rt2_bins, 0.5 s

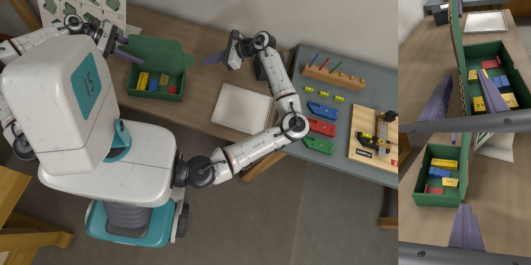R 524 -195 137, 8 74 -66, 100 -8 3, 0. L 516 67 117, 3 -86 -50, -100 -3 0, 46. Base. Camera -96 -227 929, 37 1 -93, 15 -99 5

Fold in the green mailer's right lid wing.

0 147 165 124 133 133 116 175 127 128 128 128 128 128 254 128 128 128
